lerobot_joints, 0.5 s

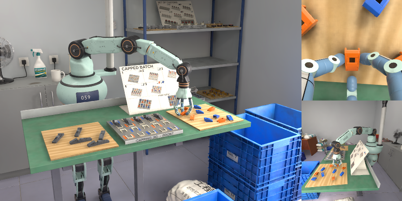R joints -40 74 39 -4 62 63, 526 448 25, 1 0 -100, 93 -37 1, 34, tips 0 -20 147, 18 11 147, -29 17 146. Torso joints 311. Base. Camera 1956 -429 603, -87 41 -29, 43 90 -1
{"j1.pos": -39.6, "j2.pos": 73.9, "j3.pos": 39.5, "j4.pos": -3.8, "j5.pos": 62.4, "j6.pos": 62.7, "grip.pos": 24, "thumb_x.pos": 0.0, "thumb_y.pos": -19.9, "thumb_z.pos": 146.8, "index_x.pos": 18.1, "index_y.pos": 10.7, "index_z.pos": 147.3, "middle_x.pos": -29.1, "middle_y.pos": 17.1, "middle_z.pos": 146.5, "t1.pos": 311.0, "forward.pos": 0.0, "left.pos": 0.0, "turn_left.pos": 0.0}

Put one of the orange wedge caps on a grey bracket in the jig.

{"j1.pos": -39.6, "j2.pos": 73.9, "j3.pos": 39.5, "j4.pos": -3.8, "j5.pos": 62.4, "j6.pos": 62.7, "grip.pos": 12, "thumb_x.pos": 0.0, "thumb_y.pos": -14.8, "thumb_z.pos": 145.1, "index_x.pos": 10.5, "index_y.pos": 4.7, "index_z.pos": 143.9, "middle_x.pos": -29.1, "middle_y.pos": 17.3, "middle_z.pos": 146.4, "t1.pos": 311.0, "forward.pos": -0.1, "left.pos": 0.0, "turn_left.pos": 0.0}
